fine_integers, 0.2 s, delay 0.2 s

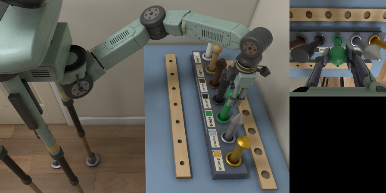R 801 -65 187, 0 0 -100, 0 -100 0, 42. Base. Camera 475 -631 901, 1 62 -78, 100 -1 0
80084,-6477,18688,-31416,-15,22,4194,0,0,0

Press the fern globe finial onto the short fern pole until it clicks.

80080,-6471,17574,-31423,-23,9,3124,11,1,0
